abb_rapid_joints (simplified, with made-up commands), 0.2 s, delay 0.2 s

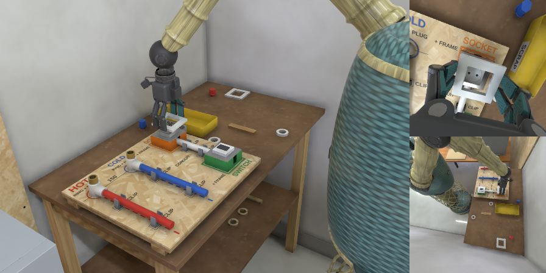R joints 135 1 14 99 -23 -37 28, 772 -109 122, 4 -5 -100, 1 -100 5, 85. Torso joints 616. Base. Camera 10 809 739, 48 -72 -50, -84 -54 -3
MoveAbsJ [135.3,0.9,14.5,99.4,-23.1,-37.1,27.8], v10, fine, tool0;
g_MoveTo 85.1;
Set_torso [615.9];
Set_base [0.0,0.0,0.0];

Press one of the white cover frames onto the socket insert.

MoveAbsJ [134.9,-0.6,14.7,99.6,-21.5,-36.2,29.9], v30, fine, tool0;
g_MoveTo 75.5;
